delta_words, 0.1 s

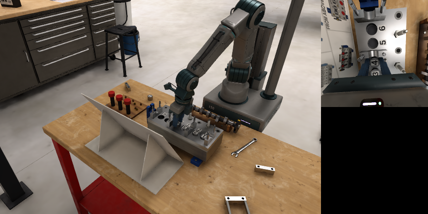R 76 665 820, -12 99 9, 61 0 79, 30. Base. Camera 783, 0 58 81, 100 0 0

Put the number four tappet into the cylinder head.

R down 3 close 10 B500500500
